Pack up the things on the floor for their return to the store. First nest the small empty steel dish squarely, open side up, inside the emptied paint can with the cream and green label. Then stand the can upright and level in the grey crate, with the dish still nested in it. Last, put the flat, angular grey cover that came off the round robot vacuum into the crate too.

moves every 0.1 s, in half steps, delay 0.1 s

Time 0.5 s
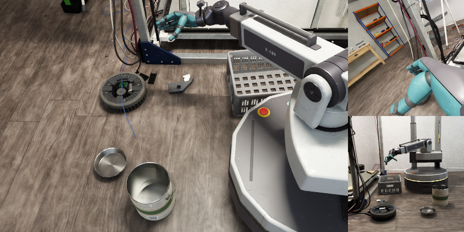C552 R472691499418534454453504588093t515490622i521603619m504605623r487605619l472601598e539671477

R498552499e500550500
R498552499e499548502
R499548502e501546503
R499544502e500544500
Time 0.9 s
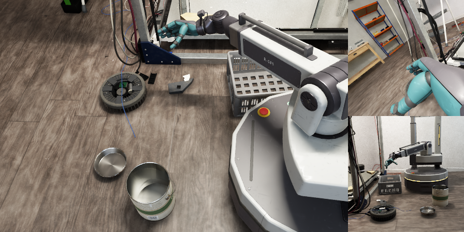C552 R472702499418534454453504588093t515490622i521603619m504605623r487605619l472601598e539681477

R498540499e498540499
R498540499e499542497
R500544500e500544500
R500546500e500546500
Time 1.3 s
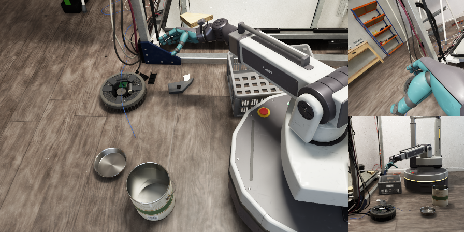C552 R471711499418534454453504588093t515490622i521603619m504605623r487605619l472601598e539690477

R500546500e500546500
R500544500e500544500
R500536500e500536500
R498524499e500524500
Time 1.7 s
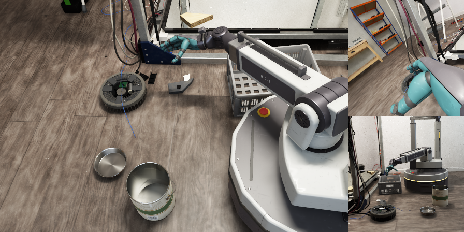C552 R472720499418534454453504588093t515490622i521603619m504605623r487605619l472601598e539700477

hold
hold
hold
hold
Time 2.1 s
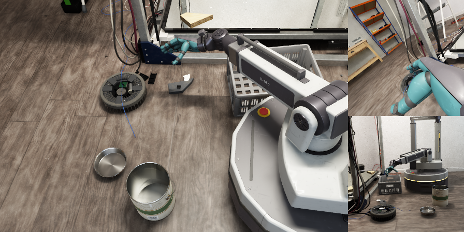C552 R471722499418534454453504588093t515490622i521603619m504605623r487605619l472601598e539703477

R488514485507496499500i500499500m500499500
R471526468514490498500t500504500i500496501m500496500r500496500l500497502
R457538452524484497500t500508500i500494502m500493500r500492500l500495503
R449546441530482497500t500510500i500492503m500490500r500490500l500493504
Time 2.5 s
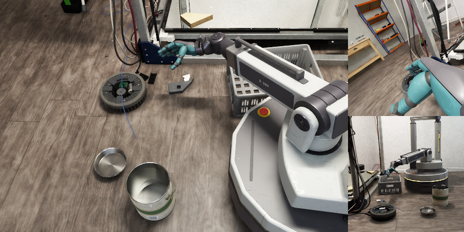C552 R468726495420538453449499586093t515492622i521601620m504603623r488603620l472600599e537705475

R445552432532480498500t500511500i500493502m500489500r500490500l501492504
R443550431531480496500t500511500i500493502m500489500r500490500l501491504
R445550432531480496500t500511500i500492501m500489500r500489500l500491503
R447550433533480497500t500509500i500490501m500489500r500489500l500491503
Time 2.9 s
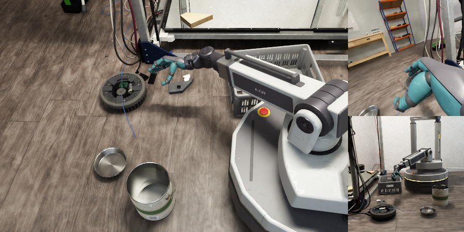C552 R456736480428551453437481575070t515506622i521592622m504589623r488590620l472590604e527712468

R445552432533480497500t500507500i500489501m500489500r500489500l500490502
R445552432531478496500t500506500i500489500m500493500r500490500l500492502
R445552432530478497500t500505500i500491500m500495500r500496500l500498500
R445550432532480498500t500506500m500496500r500497500l500499500
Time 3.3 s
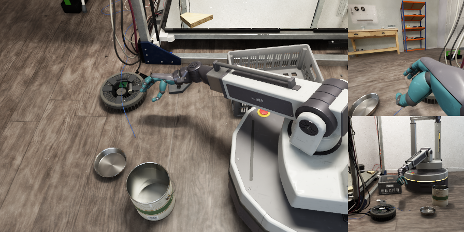C552 R445748466437563456426466558048t515515622i521578623m504578623r488577620l472579607e517719459

R445550432533480497500t500505500i500499500l500498500
R443550431531480496500t500501500i500499500
R443552431531480496500t500501500
R445552432530480497500t500501500
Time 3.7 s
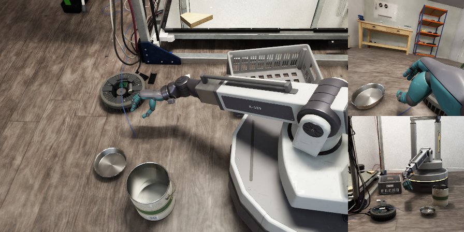C552 R433759452444574464418456537040t515519622i521575623m504574623r488575620l472577607e505726451

R446550430532478498500
R447552431533478497500
R448554434531480496500
R453558438530480497500
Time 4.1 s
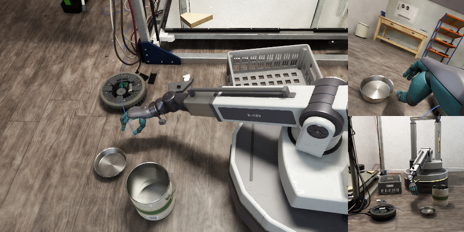C552 R421772436451584476413452510039t515520622i521574623m504574623r488575620l472577607e490734438

R460564442532480498500
R468568448530480497500
R480564461526484497500
R490554475520488496500
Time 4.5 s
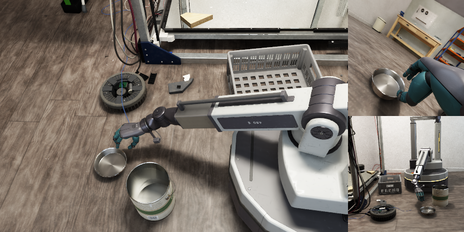C552 R414784426454588487412453490039t515520622i521574623m504574623r488575620l472577607e483741432

R496532489510492498500
hold
R500500500500500500500
hold
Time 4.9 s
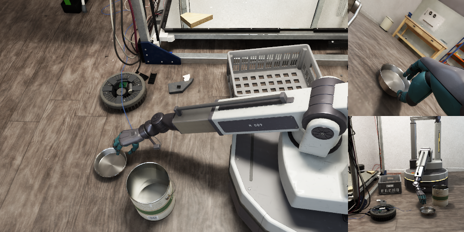C552 R414789424456589491413455483039t515520622i521574623m504574623r488575620l472577607e480746429

hold
R502514492t500502500i500497500m500498500r500497500l500492501
R501528485t500506500i500494500m500495500r500494500l500489501
R501542480i500494500m500495500r500494500
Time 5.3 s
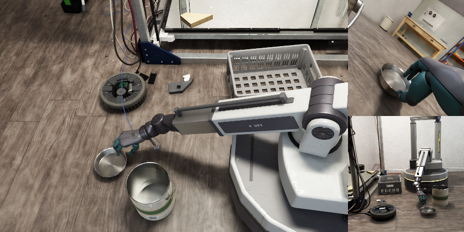C552 R414791423456589491412455483037t515521622i521573623m504573623r488573620l472572608e480747429

R500546482t500505500i500494500m500495500r500494500
R500542487t500505500i500494500m500495500r500494500l501495500
R499534488t500505500i500494500m500495500r500494500l500493500
R500524491t500505500i500494499m500495500r500494500l500492500
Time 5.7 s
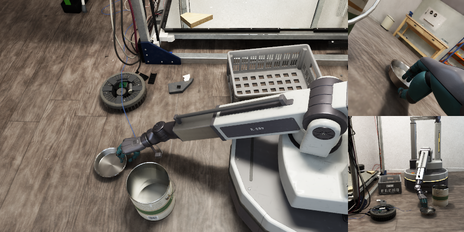C552 R414801419456589491412455483021t515529622i521564623m504565623r488564620l472562608e480756425

R501518494t500506500i500495499m500495500r500494500l500492499
R501510498t500506500m500495500r500494500l501498500
R500508500t500505500m500495500r500494500
Rt500505500m500495500r500494500
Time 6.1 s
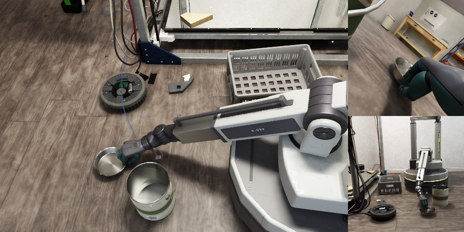C552 R414802418455589492413455483010t516535622i521559622m504560623r488558620l472559608e480758425

Rt499506500m500495500r500495499
Rt499506500i500504501m500495500r500499499
Rt500506500m500495500
Rt502515493i500495499m500496498r501496499l500497500
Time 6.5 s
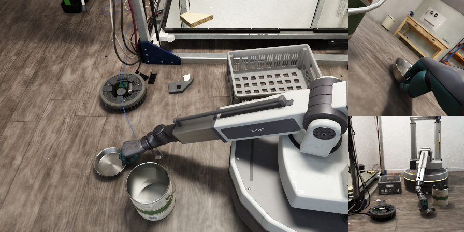C552 R414803418455589491413455483003t515540623i521561623m504555624r487556620l473560608e479758425

Rt504529482i499484495m501491494r501494498l500496499
Rt507538472i499477492m501487492r501492497l500495499
Rt506536474i499480493r501492496
Rt505537474i497479492m500486493l500499500
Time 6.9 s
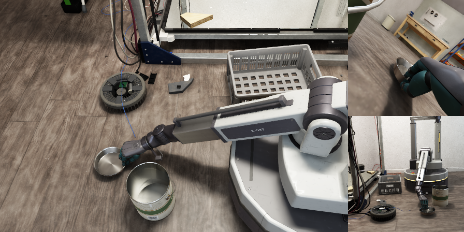C552 R414803418456589491413455482000t517544621i525559622m505554622r488554620l474558607e479758425

Ri495480492l499499500
Rr501494498
Rl498496499
hold
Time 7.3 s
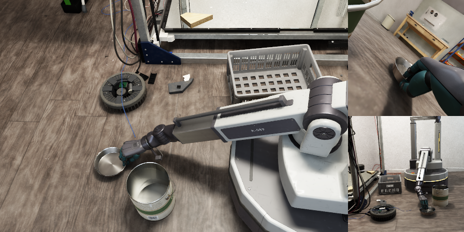C552 R414803419456589492412455483000t518543622i526558622m509553622r488554619l475559608e479758425

Rl499498500
Rl499500500
hold
Rr500493497l499496499
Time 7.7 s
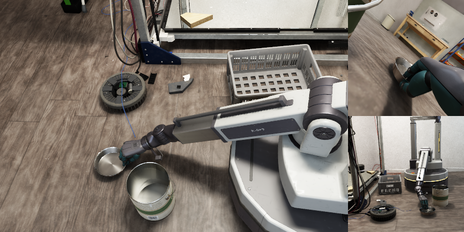C552 R414803419456589492412455483000t518543622i526558622m509553622r488554620l475559608e479758425

hold
R501498498
R497488501i494480492l499499500
R494474504
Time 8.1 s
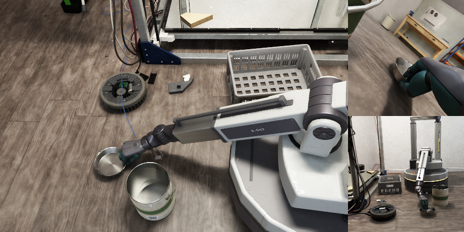C552 R414803418456589492412455483000t519543622i526558622m509552622r488554619l475558607e479758425

R490456506498502499500
R491438504498504499500t502538473l501498500
R498418499497506496500
R510402494496510494500
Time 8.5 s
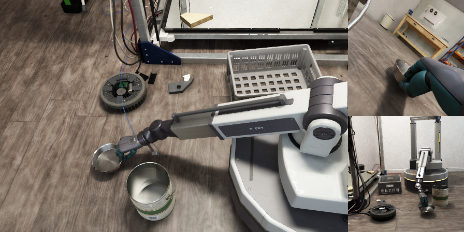C552 R412791419458590491411457485000t519543622i524558622m508552622r488553619l475558607e478746424

R522394488496516491500t502538474i496478491m497487493l501497499
R529394483495518488500
R533398479495520488500
R536400473495520488500m502490495l498502501
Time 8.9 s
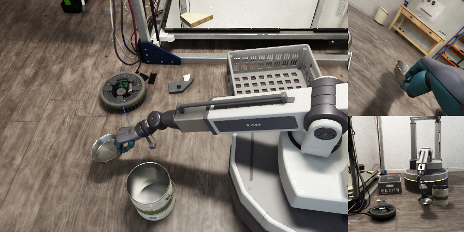C552 R417772417465593493407465496000t517543621i519559622m502551622r488551618l475555607e482730420

R538404465494522486500
R539408455493524483500
R538418443493526483500t503537474r501497499l499499500
R536426433493526483500
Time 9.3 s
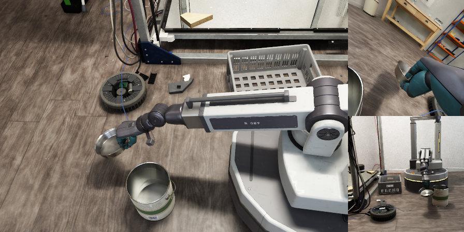C552 R427751407477597493404478516000t516543621i519559622m501552622r488551618l473558608e490704405

R534436423493526483500
R533446416494526481500t503537475m503489494l500498500
R530456410492528480500
R529462407492528480500
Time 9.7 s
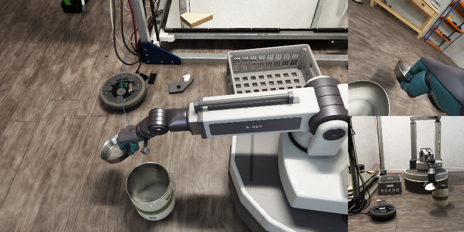C552 R434740392487599492406490533000t516544621i519559622m501552622r488552619l472556607e492694392

R528470409492528480500t502537475l501498499
R529474416491528478500
R527476429491528478500
R526478439491528478500m504488493l499504501
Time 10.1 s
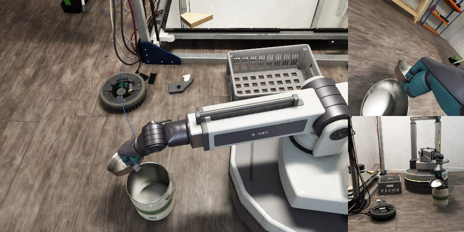C552 R441734374500599487415506552000t516544621i519559622m501552622r488552619l473554607e491685375

R525484450491528478500
R523486458491528478500
R522488466491526478500t502536475l501498500
R521490477491526478500
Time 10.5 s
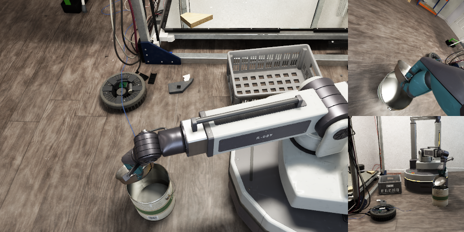C552 R447731364512597479432524569000t516544621i519559622m501552623r488552619l472558608e487677363

R519494485493524479500
R514496489494520481500
R507498495496510489500t501536476m504487492l500498500
hold
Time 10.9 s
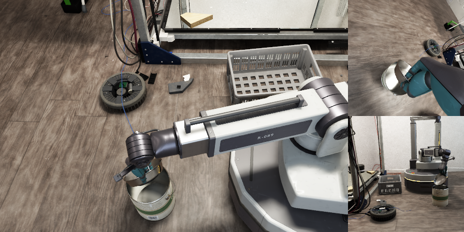C552 R451730361520594472445534576000t516544621i519559622m502552622r488552619l473556607e483675362

hold
hold
R496512503
R493530501
